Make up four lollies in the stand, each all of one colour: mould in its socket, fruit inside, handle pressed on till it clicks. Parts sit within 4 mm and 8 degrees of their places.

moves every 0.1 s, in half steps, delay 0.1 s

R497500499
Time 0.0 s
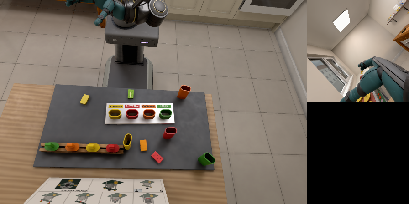C563 R464585355442483420420490560081t513490603i518589604m503590605e491583450

B503503500
B509512500
B518524500
B526536500
B533544500
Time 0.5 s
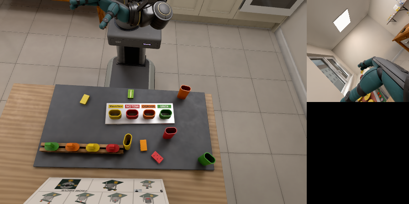C563 R474585347442483420420490560081t513490603i518589604m503590605e499583444

R503500496 B537550501
B539552501
B538550500
B533544500
B527535500
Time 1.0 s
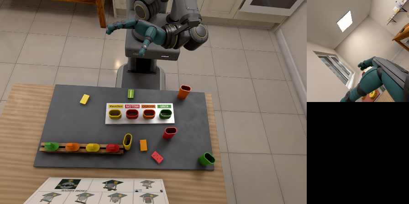C563 R497585330442483420420490560081t513490603i518589604m503590605e524583425

B518525500
B509512500
hold
hold
hold
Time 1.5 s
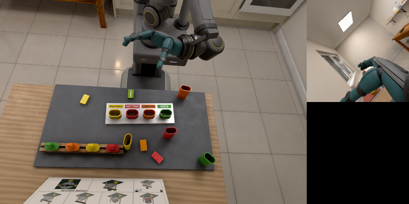C563 R502585325442483420420490560081t513490603i518589604m503590605e530583421

hold
hold
hold
R506508503512506505500t500501501i500499501m500498500
R517516506526512511500t500507501i500493501m500493500
R534530511548520517500t500511501i500488501m500488500
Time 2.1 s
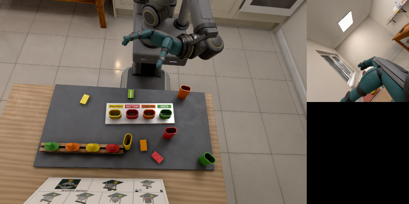C563 R504586326441486421422486561081t513492604i518586605m503587605e531583420

R545542516562524521500t500514501i500490500m500488500
R555550520573526524500t500513500i500494499m500488500
R557554521580524524500t500512500i500493499m500488500
R556554522583522522500t500501500i500499500m500497500
R555554520585518522500t500509500i500494500m500497500
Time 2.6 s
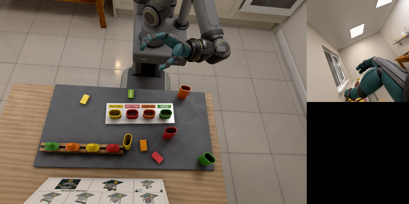C563 R513595330430510430436448557050t513509605i518573606m503570605e535585419

R553552521588514518500t500502500i500499500m500498500
R552552519588512515500t500504500i500496500m500495500
R554552518589506512500i500496500
R554554518588502511500m500498500
R555556520589498508500t501511498i500494499m500497499
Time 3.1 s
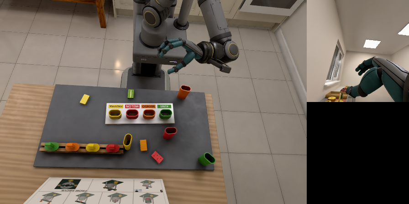C563 R522605334423535447446420526043t513512605i518568606m503566605e538585420

R555556520590494505500t500501500i500498500m500500499
R555558520589490503500t500498500m500501500
R556560522588486502500
R557562521586480498500m500500501
R558564523587478495500t500499500
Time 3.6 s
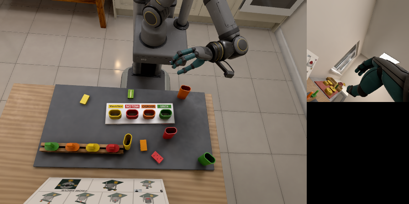C563 R533617338423556470449417476041t513513605i518566606m503567605e538585421

R561566523584474495500
R562570525583470493500
R565574526580468492500
R566578528579466490500
R567584529578464489500
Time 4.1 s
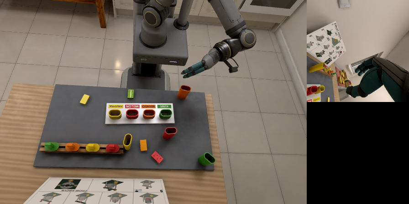C563 R545631344429569491456446429041t513513605i518566606m504566606e538585422

R568590531576462488500
R565598530569464485500e515506498
R558600530560466485500
R540596526548472487500
R518584520534480491500
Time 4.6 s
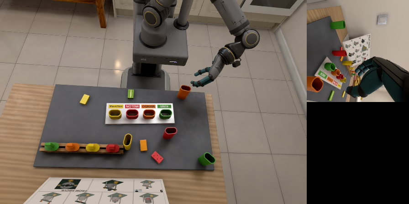C563 R558650351434575510475491404041t513513605i518566606m504566606e540586422

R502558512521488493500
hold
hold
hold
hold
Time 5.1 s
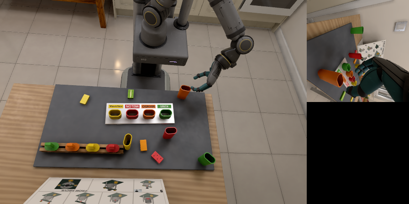C563 R559658352436575514480500402041t513513605i518566606m504566606e541586421

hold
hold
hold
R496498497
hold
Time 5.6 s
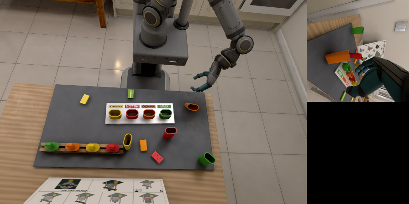C563 R559658352436576514480500402041t513513605i518566606m504566606e541586421

hold
hold
R497474499
R497454499
R497452499
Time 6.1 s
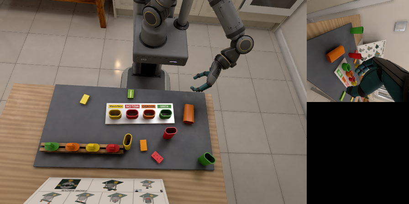C563 R559655352436576514480500402041t513513605i518566606m504566606e540586421

hold
hold
hold
hold
hold
R492472511
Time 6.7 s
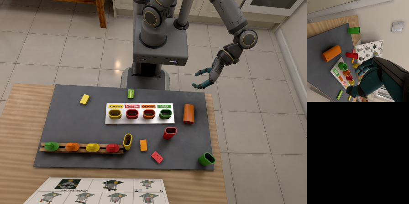C563 R558651352436576514480500402041t513513605i518566606m504566606e538585422

R488446523
R483420535
R482416537
R486436528
R491462516
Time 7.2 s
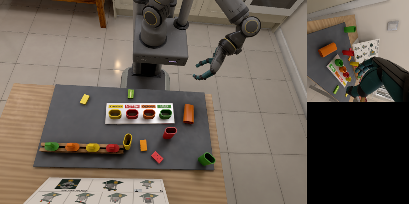C563 R556639357436576513480500402041t513513605i518566606m504566606e531582427

hold
R496494502
hold
hold
hold
R496498493497500499500
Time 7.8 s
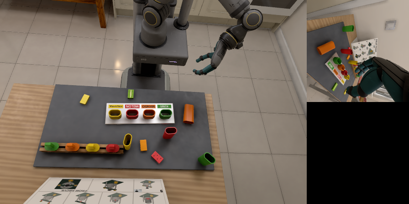C563 R556637359436576514480500402041t513513605i518566606m504566606e530582428

R492494482493496499500
R486488462487490498500
R479478441478482498500
R472466420472474499500
R466454402464464501500
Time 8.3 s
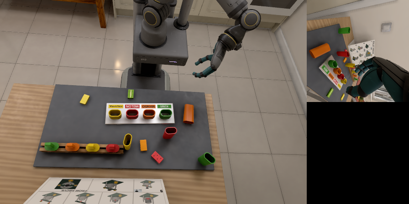C563 R553635351436577502486492401041t513513605i518566606m504566606e528581428

R461442389461454503500
R457432382456444508500
R458426384457436513500
R461424392461426520500
R466432409466418526500
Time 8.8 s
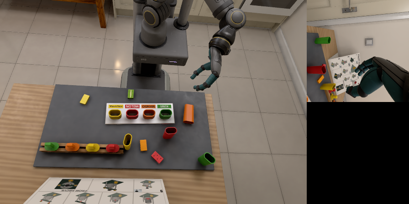C563 R546623328439569461521467408041t513513605i518566606m504566606e520580432

R475448429474410532500e434498534
R490470453484406534500e440502533
R516490471496406530500e459502525
R541510484510408522500e488502511
R566524491525414512500e518498490
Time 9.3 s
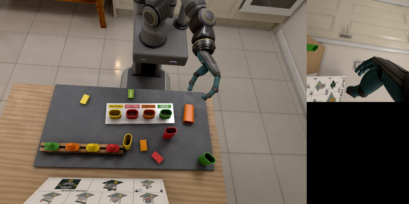C563 R547615317462553424573467440041t513513605i518566606m504566606e511580437

R579538498541422505500
R576552506556430499500
R563566518568438499500
R536576533578448500500
R512580546584456504500e529514429
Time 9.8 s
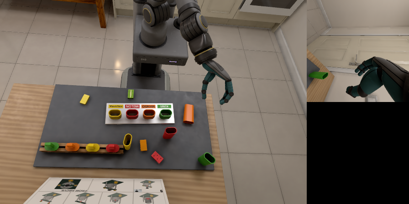C563 R561626319495577436594483471041t513513605i518566606m504566606e519580429

R487576555589464503500e518516426
R469566560590472505500e507520425
R460550561589480503500e500520425
R461532558585486501500e494524428
R466516551579490498500e492526431
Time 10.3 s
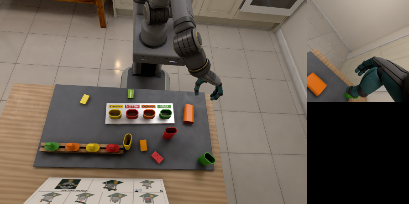C563 R557639332500600492599499484041t513513605i518566606m504566606e521583416

R473504542571494495500e490526437
R478496535561496494500e490526444
R483490528551498493500
R487490518540498494500
R491490512528498496500
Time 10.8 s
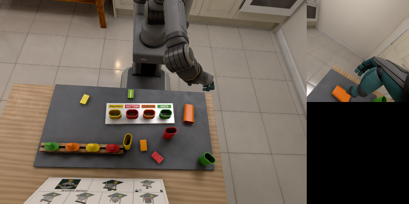C563 R553638339503597525599500486041t513513605i518566606m504566606e519588406

hold
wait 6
R498500501
hold
hold
hold
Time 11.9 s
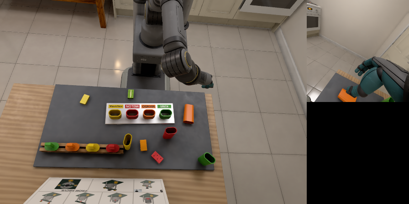C563 R553638340504595532599500487041t513513605i518566606m504566606e519589404

R500498500i500501500
Rt500496501i500505501m500495498
Rt500489501i498513501m500484487
Rt500482500i496518499m501474472
Rt500481498i496518497m502477462
Rm502487470
hold
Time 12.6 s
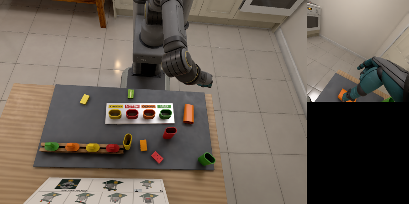C563 R553637340504595532599500487058t513492604i514588604m505537568e519589404

hold
Rm500500498
R499506498t500503501i499491502
R503524489t500509501i499490501
R506548478t500511501
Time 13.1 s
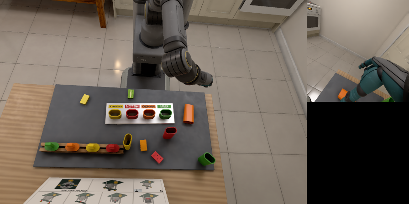C563 R553638340504595532599500487054t513493604i513582605m505537562e519589403

R510576465t500511500i500495500
R512598455t500504500i500495500
R513610449t500504500
R515618448t500505500i500492500
R515620448499500498500t500500499i500499500
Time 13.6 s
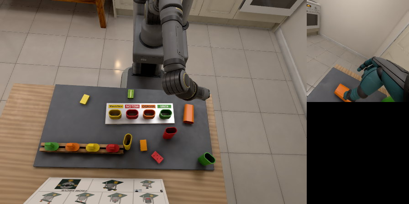C563 R555655332504595532599500487039t513504605i513574605m505537562e520596394

R515622453t500501500
R513620457t500499500
R510614465
R505600477500502500500
R504582486
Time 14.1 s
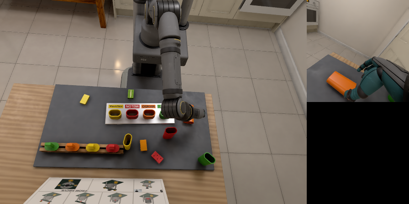C563 R558677325504594533599500487039t513504604i513574605m505537562e521608383

R502564495
R499550498
hold
R498516501
hold
